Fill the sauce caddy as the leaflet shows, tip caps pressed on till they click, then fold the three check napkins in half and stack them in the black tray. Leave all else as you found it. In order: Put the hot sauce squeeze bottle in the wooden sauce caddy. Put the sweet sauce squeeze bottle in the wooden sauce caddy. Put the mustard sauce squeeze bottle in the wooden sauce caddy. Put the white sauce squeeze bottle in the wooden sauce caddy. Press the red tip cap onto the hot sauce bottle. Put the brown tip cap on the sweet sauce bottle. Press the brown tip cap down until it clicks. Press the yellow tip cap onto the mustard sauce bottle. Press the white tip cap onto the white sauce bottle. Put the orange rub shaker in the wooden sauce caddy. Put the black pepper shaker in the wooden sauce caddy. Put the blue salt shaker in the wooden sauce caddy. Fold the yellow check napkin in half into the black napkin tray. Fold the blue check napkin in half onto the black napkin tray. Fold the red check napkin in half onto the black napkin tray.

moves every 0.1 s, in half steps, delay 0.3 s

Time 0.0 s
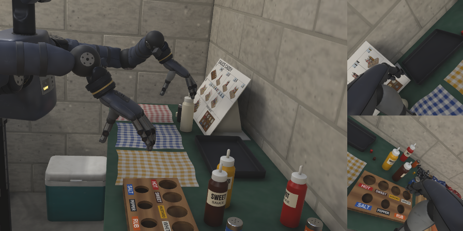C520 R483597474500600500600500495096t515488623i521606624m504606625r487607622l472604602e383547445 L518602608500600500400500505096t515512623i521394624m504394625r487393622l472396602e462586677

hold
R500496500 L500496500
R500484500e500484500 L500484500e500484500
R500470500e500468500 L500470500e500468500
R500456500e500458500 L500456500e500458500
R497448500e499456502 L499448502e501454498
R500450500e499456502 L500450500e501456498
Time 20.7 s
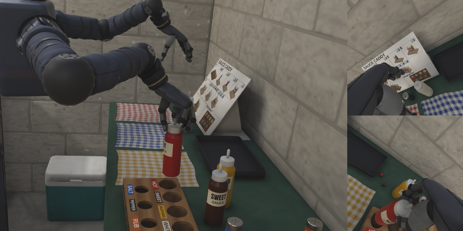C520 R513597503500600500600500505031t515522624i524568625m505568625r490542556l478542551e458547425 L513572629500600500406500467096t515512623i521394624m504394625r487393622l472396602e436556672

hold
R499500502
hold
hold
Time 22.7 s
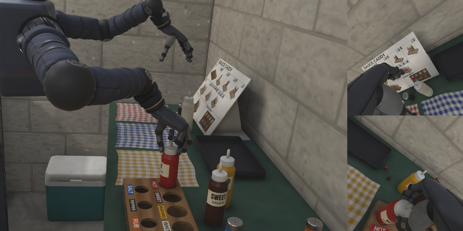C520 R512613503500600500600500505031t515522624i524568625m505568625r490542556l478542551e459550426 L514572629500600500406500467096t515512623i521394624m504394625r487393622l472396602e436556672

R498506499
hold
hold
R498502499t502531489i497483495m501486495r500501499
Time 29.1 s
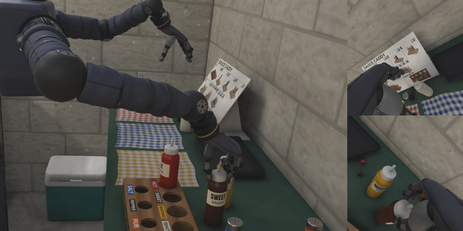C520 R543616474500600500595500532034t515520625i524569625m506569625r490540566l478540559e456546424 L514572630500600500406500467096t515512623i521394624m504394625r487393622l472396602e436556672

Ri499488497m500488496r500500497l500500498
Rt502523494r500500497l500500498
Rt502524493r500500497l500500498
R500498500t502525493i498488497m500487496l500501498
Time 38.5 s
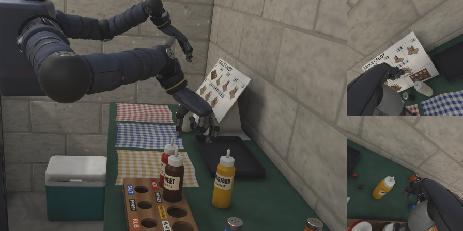C520 R527596489500600500599500484061t514509624i524585625m506585626r490540566l479539559e458547425 L514572629500600500406500467096t515512623i521394624m504394625r487393622l472396602e436556672

R547500514500470500500e524512514
R547498514498468499500
R547502514500468500500
R544506515501468498500
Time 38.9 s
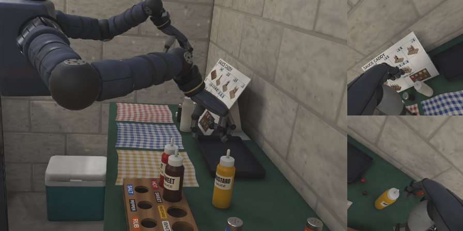C520 R538596493500600500600500507061t514509624i524585625m506585626r490540566l479539559e462550427 L514572629500600500406500467096t515512623i521394624m504394625r487393622l472396602e436556672

R539516513501470498500t501500500i500499500m500499500
R527534508500480500500
R515548504
R506556502
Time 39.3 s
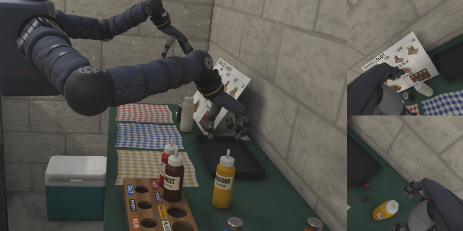C520 R548597496500600500595500531061t514509624i524585625m506585626r490540566l479539559e468554431 L514572630500600500406500467096t515512623i521394624m504394625r487393622l472396602e436556673

R500558500
R497550500
R498540499
R500530500
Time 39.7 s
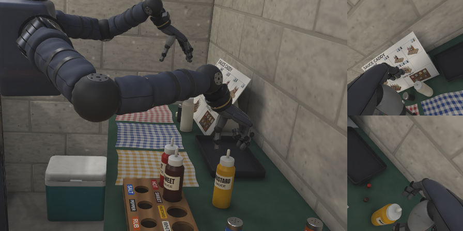C520 R552606497499600500592501539060t515509624i524584625m506585626r490540566l479539559e470558433 L514572630500600500406500467096t515512623i521394624m504394625r487393622l472396602e436556673

R500520500
R500510500
hold
hold
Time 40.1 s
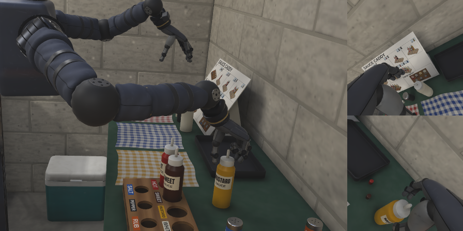C520 R552615497499600500592500539060t515509624i524584625m506585626r490540566l479539559e470560433 L514572629500600500406500467096t515512623i521394624m504394625r487393622l472396602e436556673

hold
Rt500505500i500495500m500495500
hold
Rt500505500i500495500m500495500
Rt500504500i500495500m500494500
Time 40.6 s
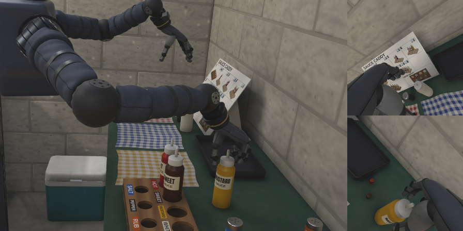C520 R552616497499600500592500539060t515509624i524584625m506584626r490540566l479539559e470561434 L514572630500600500406500467096t515512623i521394624m504394625r487393622l472396602e436556673

Rt500504500i500495500m500494500
Rt500504500i500495500m500494500
Rt500504500i500495500m500494500
Rt499504500i500495500m500494500
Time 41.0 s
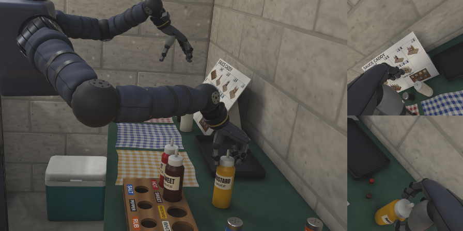C520 R552616497499600500592500539046t515515625i524577625m506577626r490540566l479539559e470561434 L514572630500600500406500467096t515512623i521394624m504394625r487393622l472396602e436556673

Rt499504500i500495500m500494500
Rt500501500i500495500m500500499
Rt500502500i500499500m500498499
Rt501516496i499494498m500492497r500500499l500500499
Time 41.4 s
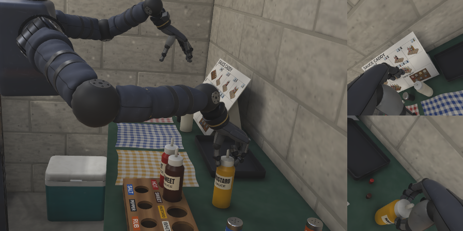C520 R552616497500600500592500539036t515519625i524571625m506570626r490540566l479539559e470561434 L514572630500600500406500467096t515512623i521394624m504394625r487393622l472396602e436556673

Rt503530491i498488496m500485495r500500497l500500497
Rt502528492i498487496
Rm499485495r500500497l501500497
Rr500500497
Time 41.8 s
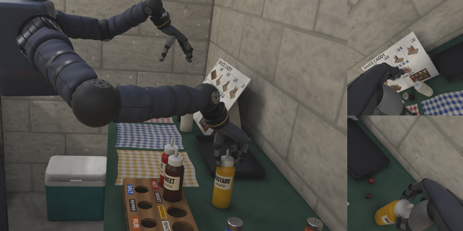C520 R552616497499600500592500539033t515521624i524569625m506569625r490540565l479539559e470561434 L514572630500600500406500467096t515512623i521394624m504394625r487393622l472396602e436556673

Rl501501498
Rt502527492i499486497r500500497l500501498
Rt502528491i499486496m500485494l500500498
Rt502529491r500501497l500500498
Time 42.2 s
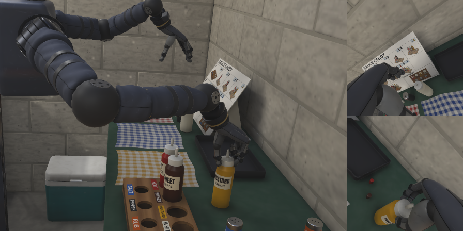C520 R552616497500600500592500539032t515522624i523569625m506569625r490540561l479540555e470561434 L513572630500600500406500467096t515512623i521394624m504394625r487393622l472396602e436556673

Rt502530491i498485496m500484494l500501498
hold
Rt502531490r500501499l500501499
R500496500t503532489i498484495m499483493l500501499
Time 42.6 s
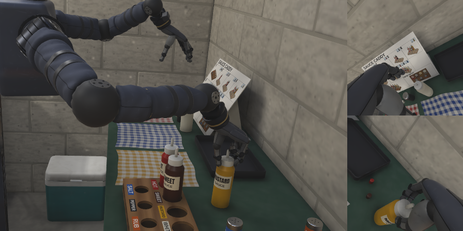C520 R552616497499600500592500539032t515522624i524568625m506569625r490540558l479540553e470561434 L514572630500600500406500467096t515512623i521394624m504394625r487393622l472396602e436556673

R500488500t503533489r500501499
R500478500500504497500i497484495m500482493r499501499
R500468500500506497500t503537486i497482494m500481492r499501499
R499458502500506500500r500501499
R499450502500506500500t504537486m499481492
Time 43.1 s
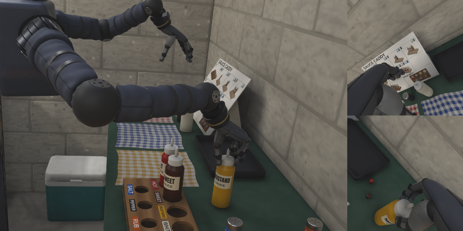C520 R552615497499600500592500539032t515522624i525568625m506569625r490542556l478542551e470560434 L514573629500600500406500467096t515512623i521394624m504394625r487393622l472396602e436556673

R497448498500508500500r500501500
R493450492500512500500
R486458482500516500500
R479470465500522500500
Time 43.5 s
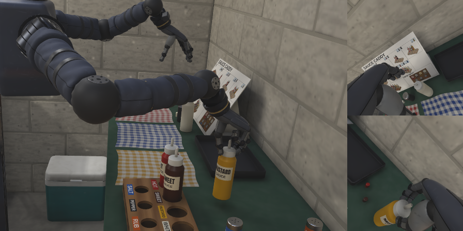C520 R552607497500600500594500534031t514522624i524568625m506568625r490543556l478542551e470559433 L514572630500600500406500467096t515512623i521394624m504394625r487393622l472396602e436556673

R470482454500526500500
R467490446500526500500
R463496443500526500500
R463498443499528502500
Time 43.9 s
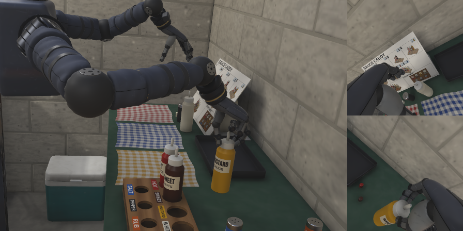C520 R549599491500600500598500521031t514523624i524568625m506568625r490543556l478542551e467555431 L514573630500600500406500467096t515512623i521394624m504394625r487393622l472396602e436556673

R462498445499528502500
R461498446500526500500
R455498454500526500500
R446498465500526500500
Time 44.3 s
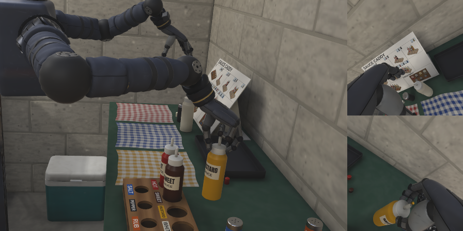C520 R541599479500600500600500500031t514523624i524568625m506568625r490543556l478542551e458546425 L514572629500600500406500467096t515512623i521394624m504394625r487393622l472396602e436556672

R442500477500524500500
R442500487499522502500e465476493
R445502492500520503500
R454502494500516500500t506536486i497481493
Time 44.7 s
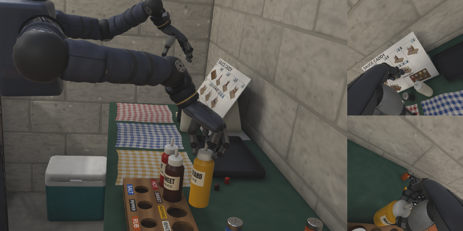C520 R531599470501600500598499481031t514523624i524568625m506568625r490543556l478542551e448537422 L514572629500600500406500467096t515512623i521394624m504394625r487393622l472396602e436556673

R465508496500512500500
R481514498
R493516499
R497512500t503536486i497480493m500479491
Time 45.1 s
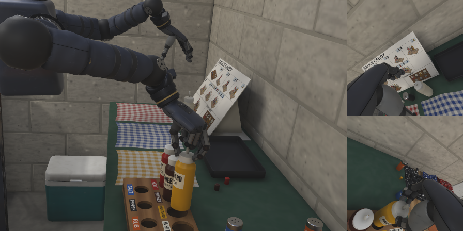C520 R520600468500600500595500468030t515523624i525568625m506567625r490543556l478542551e441532421 L514572629500600500406500467096t515512623i521394624m504394625r487393622l472396602e436556673

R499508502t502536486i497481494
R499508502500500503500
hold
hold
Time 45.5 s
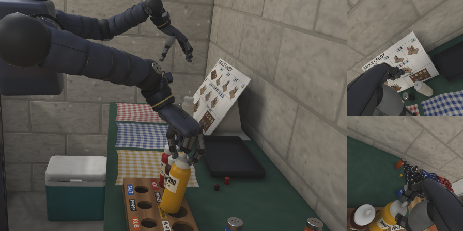C520 R519602468501600500594499466026t517526624i525566625m507567626r490543556l478542551e440531421 L514572629500600500406500467096t515512623i521394624m504394625r487393622l472396602e436556673

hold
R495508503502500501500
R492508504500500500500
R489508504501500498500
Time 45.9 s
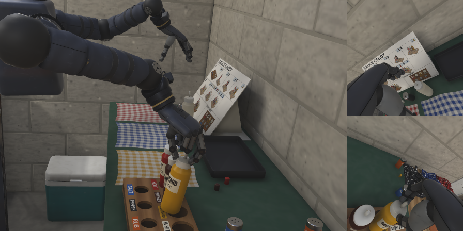C520 R519602468501600499594499466026t514526623i525566625m508568626r490543556l478542551e440531421 L513572629500600500406500467096t515512623i521394624m504394625r487393622l472396602e436556673

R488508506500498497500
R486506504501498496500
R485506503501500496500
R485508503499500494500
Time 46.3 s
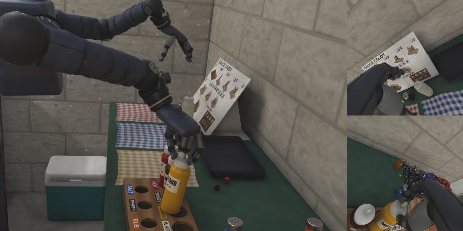C520 R518602468504600499594496466026t514526623i525566625m508568626r490543556l478542551e439530421 L513572630500600500406500467096t515512623i521394624m504394625r487393622l472396602e436556673

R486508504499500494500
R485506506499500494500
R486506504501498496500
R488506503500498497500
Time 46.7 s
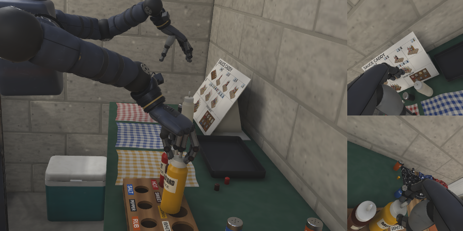C520 R515602468510600498593490466026t514526623i525566625m508568626r490543556l478542551e437528421 L513572630500600500406500467096t515512623i521394624m504394625r487393622l472396602e436556673

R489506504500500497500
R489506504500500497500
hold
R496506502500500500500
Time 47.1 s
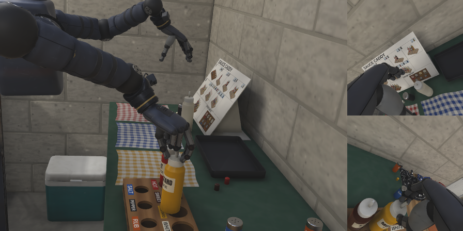C520 R513602469514599497593486466025t514526623i525566625m508568626r490543556l478542551e435527421 L513572630500600500406500467096t515512623i521394624m504394625r487393622l472396602e436556673

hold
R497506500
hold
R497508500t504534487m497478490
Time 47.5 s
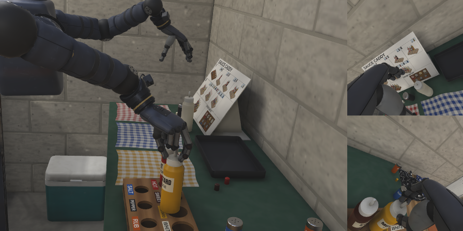C520 R512602469517599497592483466026t514526623i525566625m508568626r490543556l478542551e434527421 L513572630500600500406500467096t515512623i521394624m504394625r487393622l472396602e436556673

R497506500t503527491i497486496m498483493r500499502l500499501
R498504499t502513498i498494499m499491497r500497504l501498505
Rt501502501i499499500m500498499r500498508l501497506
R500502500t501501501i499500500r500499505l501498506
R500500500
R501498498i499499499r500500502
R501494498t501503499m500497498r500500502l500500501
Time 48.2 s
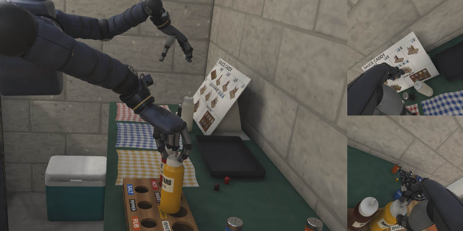C520 R512602469517599497593483466027t514526624i525567626m507568626r490541561l479540555e434526421 L513572630500600500406500467096t515512623i521394624m504394625r487393622l472396602e436556673

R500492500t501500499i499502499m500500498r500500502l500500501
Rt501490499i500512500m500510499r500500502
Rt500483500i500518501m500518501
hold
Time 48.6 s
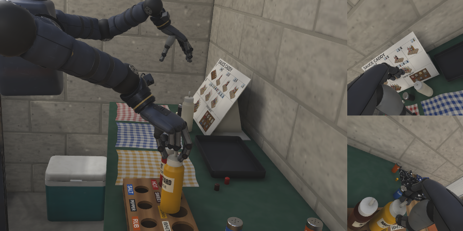C520 R512601469516599497593484466026t515525625i524566625m506567626r490541564l479539559e434526421 L514572629500600500406500467096t515512623i521394624m504394625r487393622l472396602e436556673

Rt499492500i500507500
hold
hold
hold
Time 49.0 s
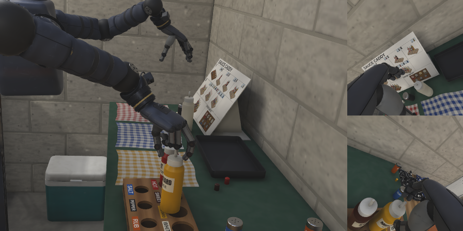C520 R512600469516599497593484466055t515512624i523583626m506582625r490540566l479539559e433526421 L514572630500600500406500467096t515512623i521394624m504394625r487393622l472396602e436556673

hold
hold
hold
hold
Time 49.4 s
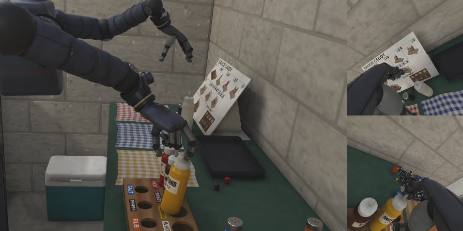C520 R512600469516599497593484466060t515509624i523585625m506584625r490540566l479539559e433526421 L514572629500600500406500467096t515512623i521394624m504394625r487393622l472396602e436556673

hold
hold
hold
hold
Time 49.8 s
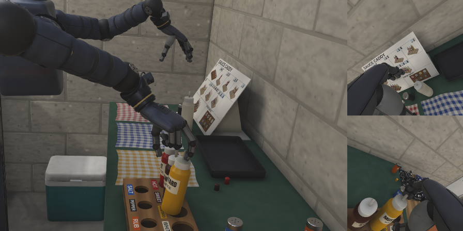C520 R512600469516599497593484466060t515509624i523585625m506584625r490540566l479539559e433526421 L514572629500600500406500467096t515512623i521394624m504394625r487393622l472396602e436556673

hold
hold
hold
hold
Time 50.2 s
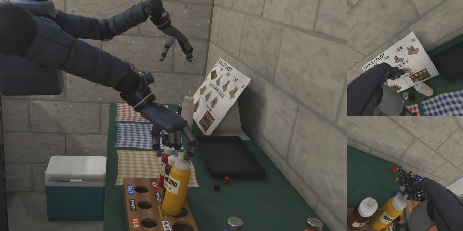C520 R512600469516599497593484466060t515509624i523585625m506584625r490540566l479539559e433526421 L514572630500600500406500467096t515512623i521394624m504394625r487393622l472396602e436556673

hold
hold
hold
hold
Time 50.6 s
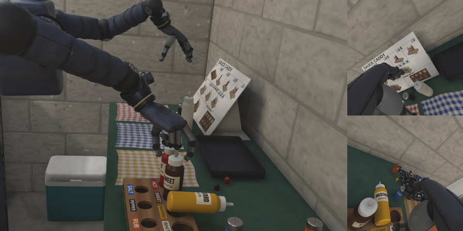C520 R512600469516599497593484466060t515509624i523585625m506584625r490540566l479539559e433526421 L514572630500600500406500467096t515512623i521394624m504394625r487393622l472396602e436556673

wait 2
Rt500497501i500504501m500502500r500499502
Rt500490501i499509501m499509501r500497515l501498509
Rt500483500i498516500m498516501r498516544l500504531
Rt501483498i498515499m498518500r497551552l496531547
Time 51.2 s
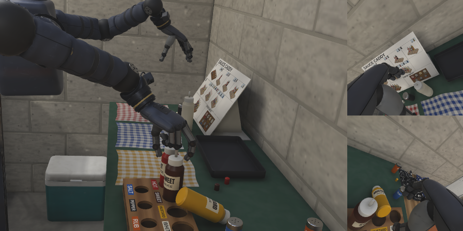C520 R512600469516599497593484466060t515509624i523585625m506584625r490540566l479539559e433526421 L514572630500600500406500467096t515512623i521394624m504394625r487393622l472396602e436556673

Ri498510498m499513499r498565535l492561533
Rr500543511l493558510
Ri500502499r500519499l498531496
Rr500509498l500510496
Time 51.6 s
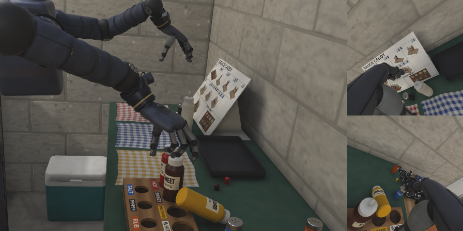C520 R512600469516599497593484466096t515491624i522603625m504602626r488571620l476555604e433526421 L514572629500600500406500467096t515512623i521394624m504394625r487393622l472396602e436556673

R503500500t500504501i500493501m500495500r500499499l501500500
R508498499499504502500r500497499
R517496501499508504500t499506501l500498501
R524494501498512506500t499502501m500501500r500498500
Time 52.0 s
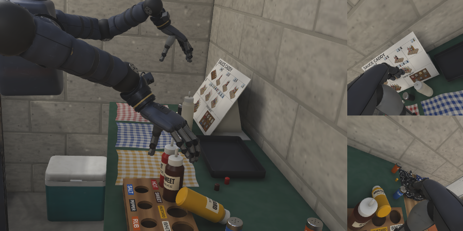C520 R512600469516599497593484466096t515488623i521605624m504606626r488604622l472601604e433526421 L514572630500600500406500467096t515512623i521394624m504394625r487393622l472396602e436556673

R533494500497514508500t500509502i500495501m500499500r500499500
R542492502496518512500t500501500i501500500m500497500
R547490502494522513500t500507501i500497501m500498500
R554488502494524513500t500514501i500493501m500496500
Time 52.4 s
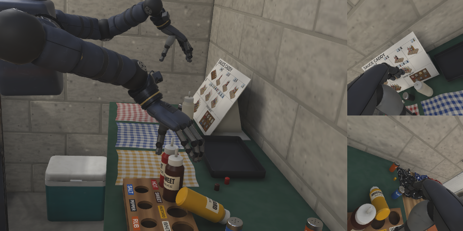C520 R516600469512599495591487460091t515494625i521598625m504602626r488599622l472599605e438529421 L513572629500600500406500467096t515512623i521394624m504394625r487393622l472396602e436556673

R557488502493526515500t500497500i500501500m499500500
R556490503493526515500t500492498i500505499m500499500
R553496504493526515500t500494498i500501499m500496500r500495500l500497501
R549504503493526515500t500499499
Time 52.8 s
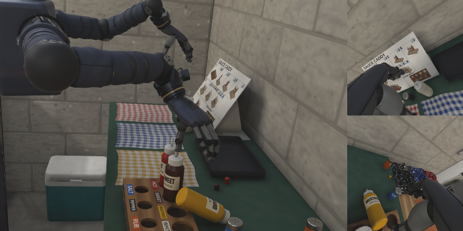C520 R526597469501600491584494446074t515506626i521592627m504598626r488599622l472599605e452541423 L514572629500600500406500467096t515512623i521394624m504394625r487393622l472396602e436556673

R542514505492528514500t500503500m500496500l500499501
R533528506492528514500t500505501i500499500m500499500l500499501
R528538507493528512500t500499500
R527542508493528512500t500502500i500498500m500499500e548514546
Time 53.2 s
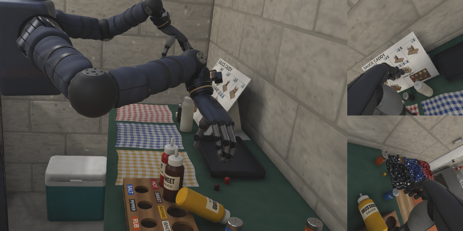C520 R537597470487598488572501430081t515498625i521594626m504595626r488594622l472596606e469555432 L514572630500600500406500467096t515512623i521394624m504394625r487393622l472396602e436556673

R525542510493526512500t500513501i500493501m500496500e548492543
R524540509491526511500t501524500i500488501m500493500e547484544
R525542507491528511500t500496499i500503500m500501500e546492552
R525542507493528512500i500507499e545496556
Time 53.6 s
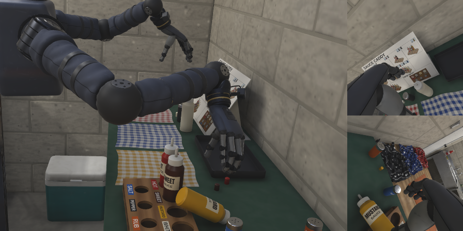C520 R543605471474596486556503417077t515501625i521592626m504594626r488594622l472595607e480562442 L514573629500600500406500467096t515512623i521394624m504394625r487393622l472396602e436556673

R525544507493528512500e543498559
R523544506493528512500t500495499e539506564
R518544506493526512500t500500499r500499500l500499500e533510564
R508548503494520511500t500506500i500498500m500498499e523508551
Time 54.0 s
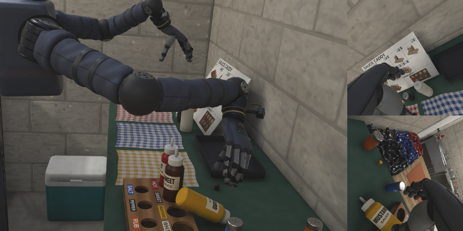C520 R548614473462592488537503407074t515503625i521592626m504593626r488594622l472595607e490560453 L514573630500600500406500467096t515512623i521394624m504394625r487393622l472396602e436556672

R496552499496514505500t500501500i500499500m500499500e514512531
R481558495t500499500
R471562495500502500500
R469558494
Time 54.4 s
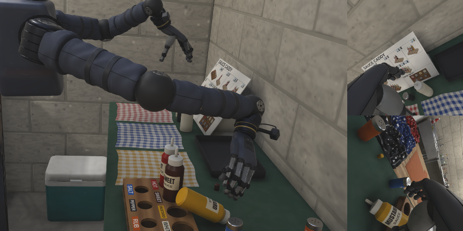C520 R550624474453588491520500402074t515504624i521592626m504592625r488593622l472594607e498561466 L514573630500600500406500467096t515512623i521394624m504394625r487393622l472396602e436556673

R474548495
R478540495
R482532496
R488522499
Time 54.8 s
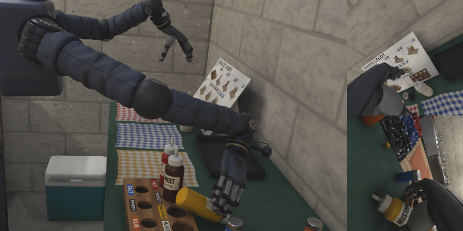C520 R545637473452588491518500402075t515502624i521592626m504593625r488593622l472594607e496566466 L513572629500600500406500467096t515512623i521394624m504394625r487393622l472396602e436556673

R491512498
R496506499
hold
hold
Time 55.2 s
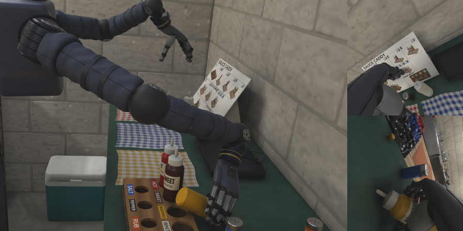C520 R541643472452588491518500402075t515502624i521592626m504593625r488593622l472594607e495569465 L514572630500600500406500467096t515512623i521394624m504394625r487393622l472396602e436556673

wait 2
Rt500506500i500496500m500495500r500495500l500489502
hold
Rt500506500i500496500m500495500r500495500l500491501
Rt500505500i500496500m500495500r500495500l500494500
